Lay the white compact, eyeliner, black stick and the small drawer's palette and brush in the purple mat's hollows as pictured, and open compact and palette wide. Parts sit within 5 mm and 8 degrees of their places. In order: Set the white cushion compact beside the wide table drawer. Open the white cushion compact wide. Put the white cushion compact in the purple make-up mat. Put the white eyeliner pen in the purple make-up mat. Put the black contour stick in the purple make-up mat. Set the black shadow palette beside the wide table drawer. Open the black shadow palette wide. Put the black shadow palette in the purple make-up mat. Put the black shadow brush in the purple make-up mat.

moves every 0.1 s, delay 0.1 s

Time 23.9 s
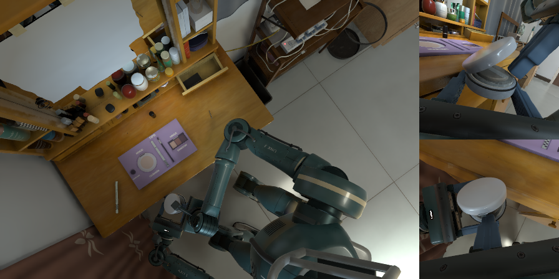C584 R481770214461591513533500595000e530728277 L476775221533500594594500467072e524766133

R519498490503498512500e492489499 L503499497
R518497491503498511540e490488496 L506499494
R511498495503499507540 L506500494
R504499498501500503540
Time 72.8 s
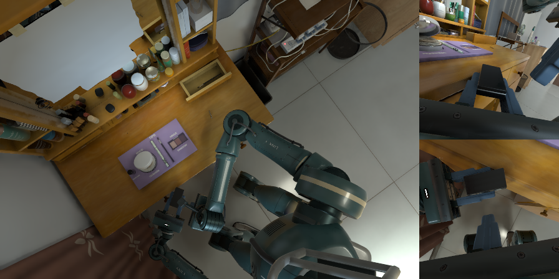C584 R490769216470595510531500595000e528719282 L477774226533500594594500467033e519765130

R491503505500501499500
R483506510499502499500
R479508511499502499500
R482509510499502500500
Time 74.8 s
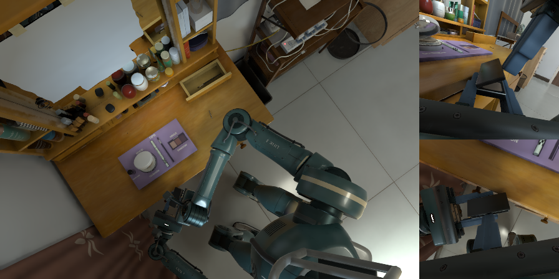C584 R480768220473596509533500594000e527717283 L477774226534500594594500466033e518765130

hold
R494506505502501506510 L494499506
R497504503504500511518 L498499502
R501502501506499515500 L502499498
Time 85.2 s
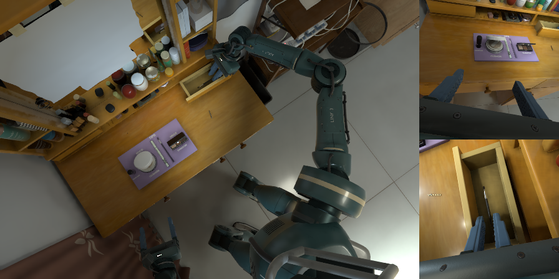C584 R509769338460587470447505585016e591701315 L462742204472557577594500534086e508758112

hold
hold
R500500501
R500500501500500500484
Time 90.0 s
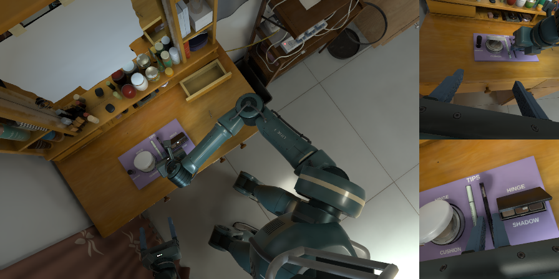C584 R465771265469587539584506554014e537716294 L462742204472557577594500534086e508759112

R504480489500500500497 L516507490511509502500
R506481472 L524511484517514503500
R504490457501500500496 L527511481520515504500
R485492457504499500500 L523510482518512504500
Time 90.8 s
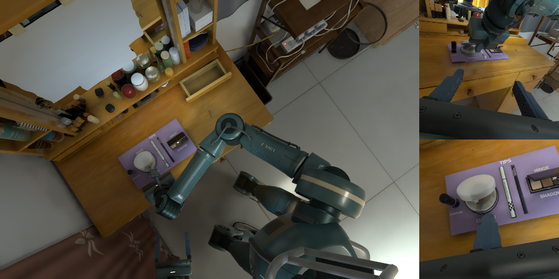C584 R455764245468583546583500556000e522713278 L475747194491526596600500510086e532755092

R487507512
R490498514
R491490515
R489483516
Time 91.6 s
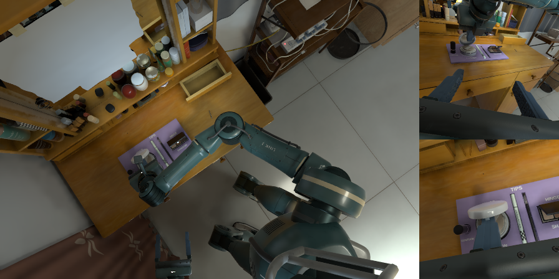C584 R444758257467582547582500557000e521708278 L475747195491526596600500509086e532755092

R483500523
R485505522
R488507517
R493505510
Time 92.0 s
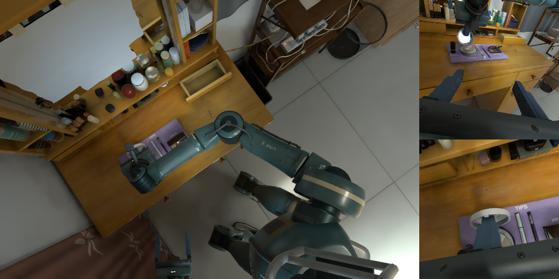C584 R438758267468582547582500557000e521707279 L475747195491526596600500509086e532755093

hold
hold
hold
hold
R507494493
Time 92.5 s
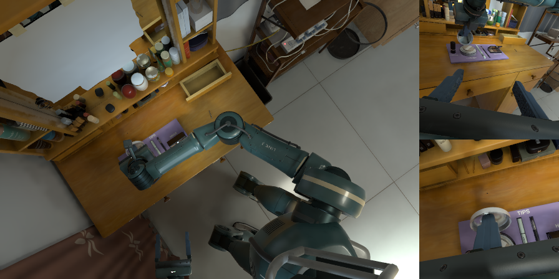C584 R437759268467582547582500557000e520707278 L475747195491526596600500509086e532755093

R516490487
R532495488497500498500
R547506495494501496500
R557513501493501495500
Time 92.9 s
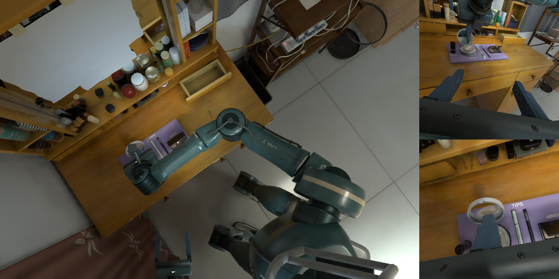C584 R443757264468583546582500557000e523707282 L475747195491526596600500509086e532755093

R561516503492500494500
R562517503492500494500
R559518504492500494500e538506528
R545521504494500495500
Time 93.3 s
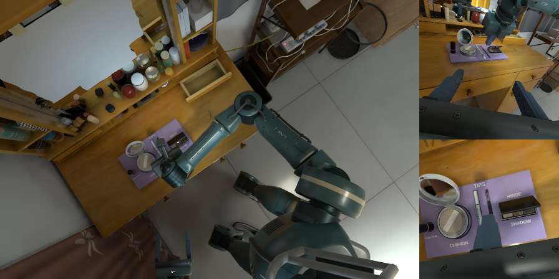C584 R467763265474589537582500557000e537711296 L475747195491526596600500509086e532755093

R527523506496500496500
R509519509
R497511512
R493503511
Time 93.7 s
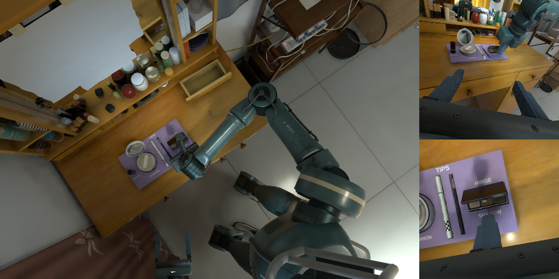C584 R480771268478593531582500557000e547714302 L475747195491526596600500509086e532755093

R493497510
R494494508
R496492506
R496492506
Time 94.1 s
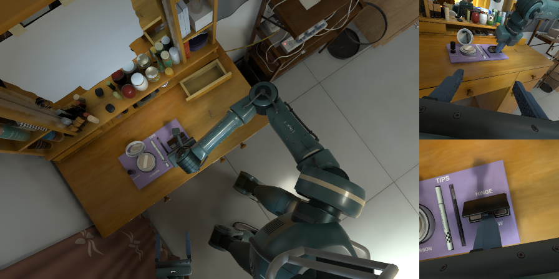C584 R477770272479593531582500557000e547713302 L475747195491526596600500509086e532755093

R495492507
R494494508
R494495509
R494498509
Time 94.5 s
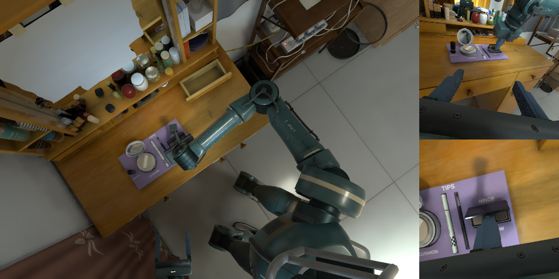C584 R475767275479593531582500557000e547711303 L475747195491526596600500509086e532755093

R494499509
R494501509
R495502508
R497502505
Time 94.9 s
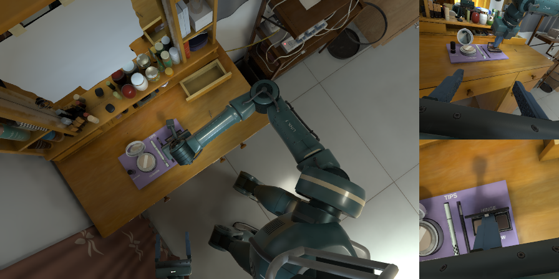C584 R473767278479593531582500557000e547710303 L475747195491526596600500509086e532755093

hold
hold
hold
R500500500
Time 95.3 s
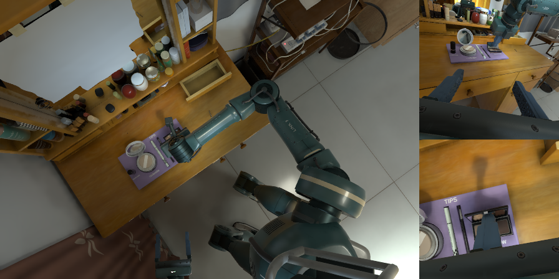C584 R472767280479593531582500557000e547711303 L475747195491526596600500509086e532755093

hold
R500499499
R504493492
R507487485500500500512
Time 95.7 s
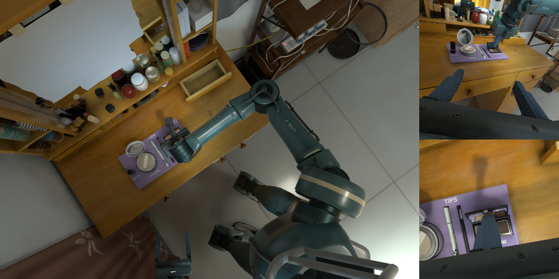C584 R472767280479593531582500557000e547710303 L475747195491526596600500509086e532755093

R506485483502499502500
R502486485503498503526
R499488486504498503500
R497488487505498503524
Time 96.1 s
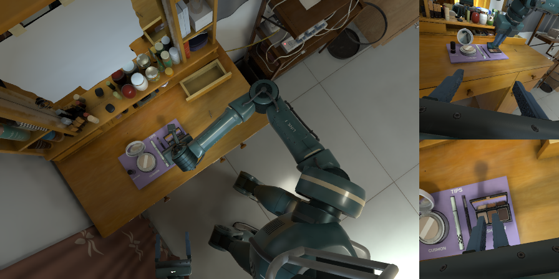C584 R474762273476591533581500558017e546709303 L475747195491526596600500509086e532755093

R496488487505497504500
R496487487504497504520
R496488486504497504500
R496488486505497504520
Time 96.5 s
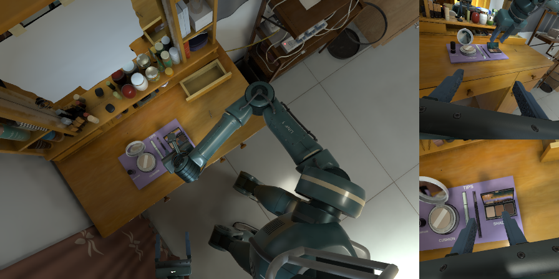C584 R473756268470588538579501561049e542708301 L475747195491526596600500509086e532755093

R496488486505497504500
R496487486505496504520
R496488486505496504500
R496488487505497504520e489492493
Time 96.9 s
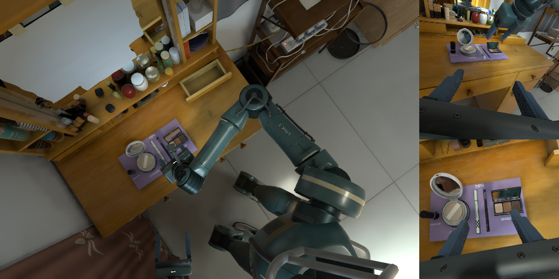C584 R471751262463583542576501565078e538707298 L475747195491526596600500509086e532755093

R496488486504497504500e488487493
R496487486504497504518e487481493
R497488487504497504500e487479492
R497489488504498503500e488480492
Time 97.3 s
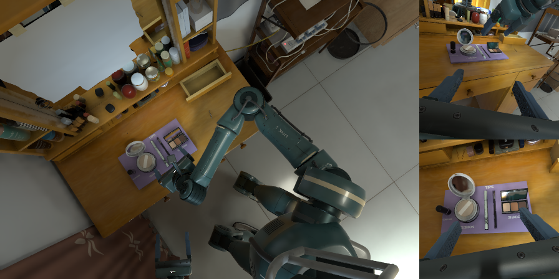C584 R469746256456578546573501568107e533702295 L475747195491526596600499509086e532755093

R498494493503499502500e492487494
hold
hold
hold
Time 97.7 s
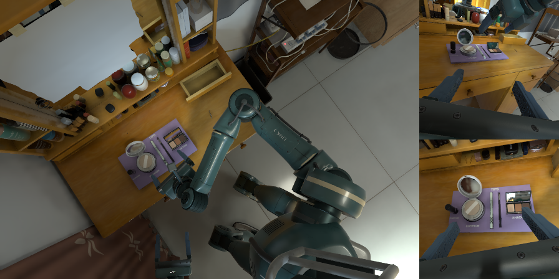C584 R469743253453574548572500570110e530696293 L475747195491526596600500509086e532755093

hold
hold
hold
hold
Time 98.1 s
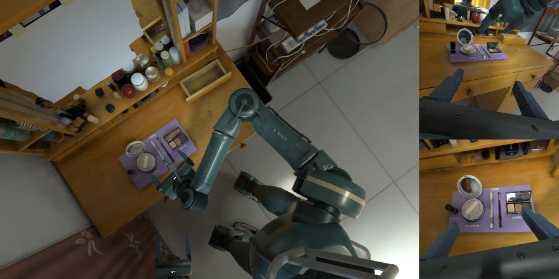C584 R469743253453574548572500570110e530696293 L475747195491526596600500509086e532755093

hold
hold
hold
hold
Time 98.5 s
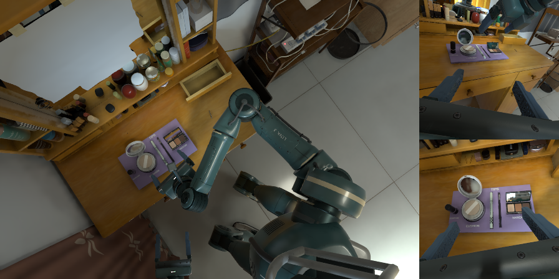C584 R469743253453574548572500570110e530696293 L475747195491526596600500509086e532755093

done
